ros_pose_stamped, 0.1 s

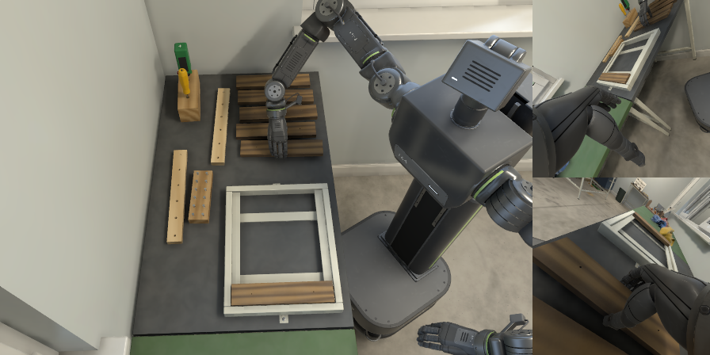R 273 -411 802, -8 4 -100, 51 86 0, 54, tips 14 8 105, 18 75 106, 3 75 105, -11 74 102, -23 73 91. L 331 341 957, 0 0 -100, -50 87 0, 81, tips 13 10 103, 18 -89 104, 3 -90 105, -11 -90 102, -24 -88 86. Base. Camera 792 322 1993, -28 -46 -84, -85 53 0
right_pose: {position: {x: 0.2728, y: -0.4106, z: 0.8019}, orientation: {x: -0.267, y: -0.963, z: -0.010, w: 0.043}}
right_gripper: {position: 0.0539}
right_thumb: {thumb_x: 0.0136, thumb_y: 0.0081, thumb_z: 0.1053}
right_index: {index_x: 0.0177, index_y: 0.0745, index_z: 0.1058}
right_middle: {middle_x: 0.0034, middle_y: 0.0747, middle_z: 0.1052}
right_ring: {ring_x: -0.0105, ring_y: 0.0744, ring_z: 0.1023}
right_little: {little_x: -0.0232, little_y: 0.0730, little_z: 0.0913}
left_pose: {position: {x: 0.3314, y: 0.3408, z: 0.9567}, orientation: {x: 0.258, y: -0.966, z: 0.002, w: 0.000}}
left_gripper: {position: 0.0806}
left_thumb: {thumb_x: 0.0127, thumb_y: 0.0104, thumb_z: 0.1033}
left_index: {index_x: 0.0177, index_y: -0.0891, index_z: 0.1042}
left_middle: {middle_x: 0.0033, middle_y: -0.0895, middle_z: 0.1052}
left_ring: {ring_x: -0.0105, ring_y: -0.0901, ring_z: 0.1021}
left_little: {little_x: -0.0237, little_y: -0.0879, little_z: 0.0857}
base: {forward: 0.0000, left: 0.0000, turn_left: 0.000}

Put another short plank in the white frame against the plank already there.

right_pose: {position: {x: 0.2787, y: -0.4008, z: 0.8485}, orientation: {x: -0.267, y: -0.963, z: -0.011, w: 0.043}}
right_gripper: {position: 0.0394}
right_thumb: {thumb_x: 0.0143, thumb_y: 0.0365, thumb_z: 0.0996}
right_index: {index_x: 0.0175, index_y: 0.0567, index_z: 0.1049}
right_middle: {middle_x: 0.0036, middle_y: 0.0664, middle_z: 0.1040}
right_ring: {ring_x: -0.0102, ring_y: 0.0698, ring_z: 0.1023}
right_little: {little_x: -0.0234, little_y: 0.0735, little_z: 0.0912}
left_pose: {position: {x: 0.3313, y: 0.3410, z: 0.9567}, orientation: {x: 0.258, y: -0.966, z: 0.002, w: 0.000}}
base: {forward: 0.0000, left: -0.0001, turn_left: 0.000}
